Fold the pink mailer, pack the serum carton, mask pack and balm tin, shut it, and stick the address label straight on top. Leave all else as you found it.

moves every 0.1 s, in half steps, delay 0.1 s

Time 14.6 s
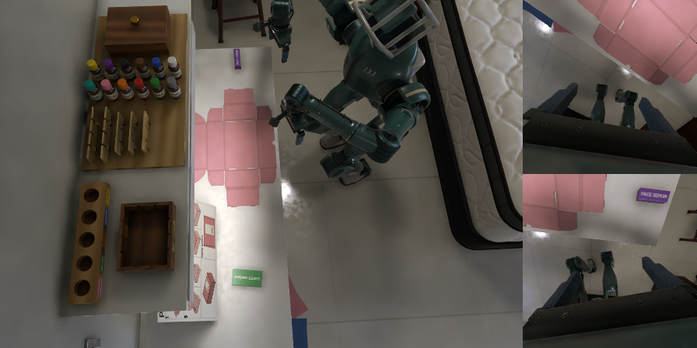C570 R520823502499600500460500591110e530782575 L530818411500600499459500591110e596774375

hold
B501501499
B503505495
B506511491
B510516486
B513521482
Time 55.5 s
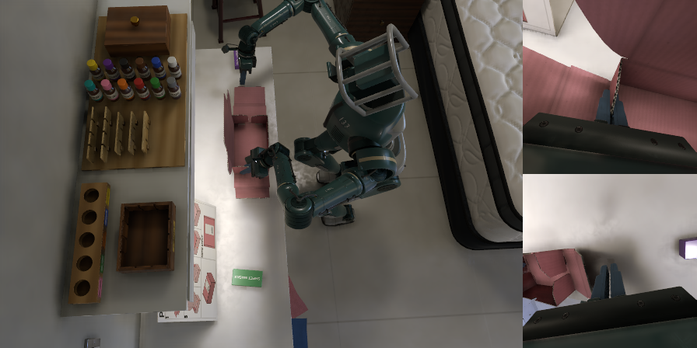C570 R483864488486592462488536592005e552809552 L486873391436577496494500600003e533794328

R503508425479498500500
R504504433479496500519
R502492448476496500500
R499482459476496500515
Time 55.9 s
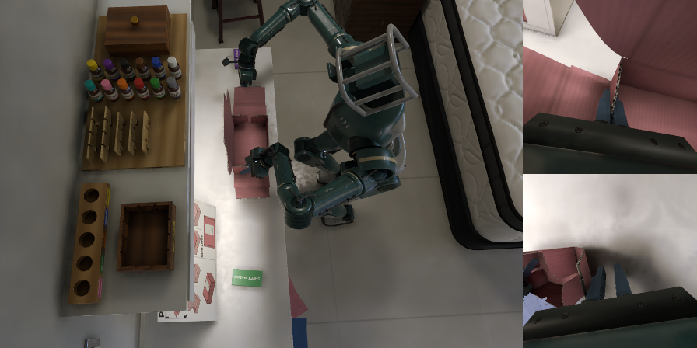C570 R484868475488586451487547587016e547811550 L486873391436577496494500600003e533794328

R500480467477496498500
R498480466477496498515
R500484462477496498500
R501486455477496498513
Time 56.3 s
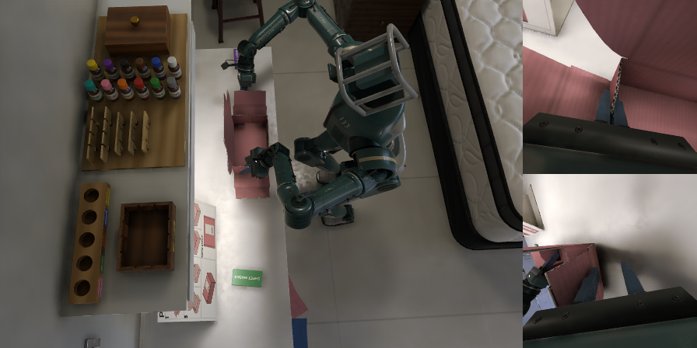C570 R484865467490577437485561578040e546813549 L486873391436577496494500600003e533794328

R507488447484498499500
R513486439494500500511e477490484 Le497508500
R514484434507500501500
R508482434517502502507
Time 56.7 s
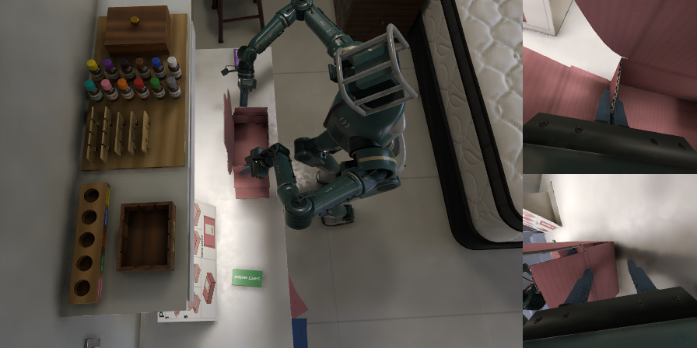C570 R485862457492568427484571568062e543814547 L486873391436577497494500600003e533794328

R509490427524502500500
R506502425531504501500 L496506513500506508505
R497516438534506507500
R488526460537508512493
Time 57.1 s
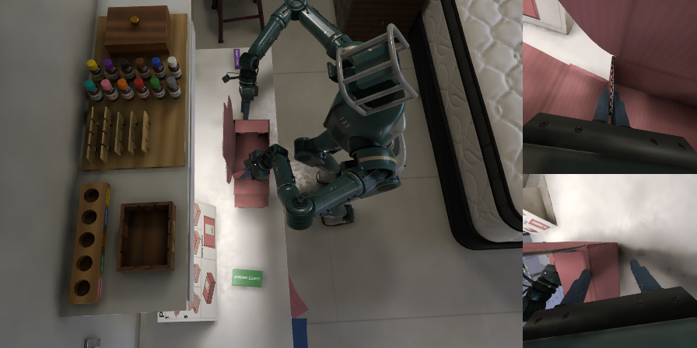C570 R487857445490578439484560579072e535806540 L486874387438578490487502599005e534794328

R486518495539510514500 L499504507500504506505
R493516502538510515487e474452452
R496520504536510514500
R499522504535510515493
